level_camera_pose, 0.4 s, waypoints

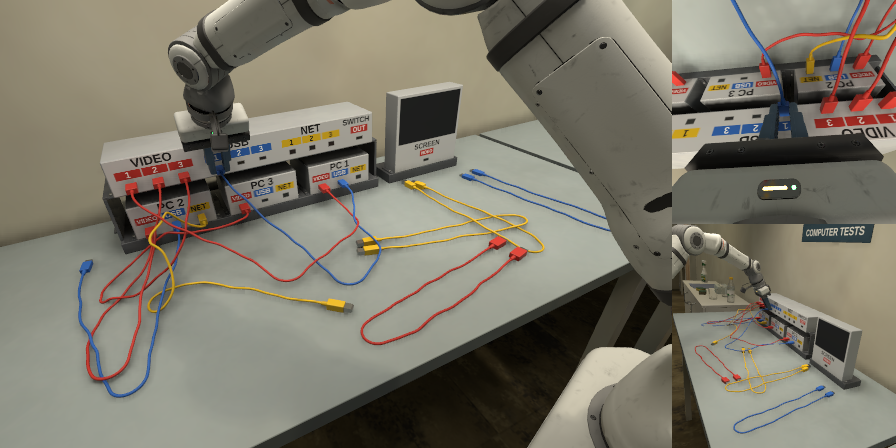R -234 262 648, -21 89 41, -90 0 -44, 15. Camera 412, -2 53 85, 100 5 0
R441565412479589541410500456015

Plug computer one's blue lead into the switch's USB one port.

R442565412479589542410500456030
